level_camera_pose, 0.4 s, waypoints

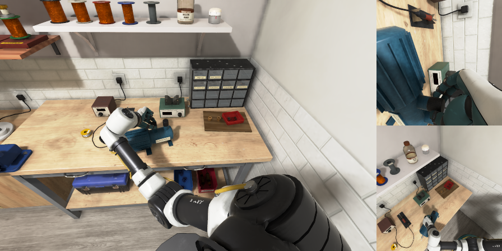R -155 509 544, 60 74 29, -43 0 90, 19, tips 14 30 124, 22 64 125, 4 63 125, -10 41 57, -22 41 52. Base. Head -46 42. Camera 1465, 1 68 73, 100 -2 0
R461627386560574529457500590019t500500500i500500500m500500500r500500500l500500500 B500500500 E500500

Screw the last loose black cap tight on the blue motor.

R461627386565574517475500597003t507541478i498476490m501480490r500501499l500501499 E503500
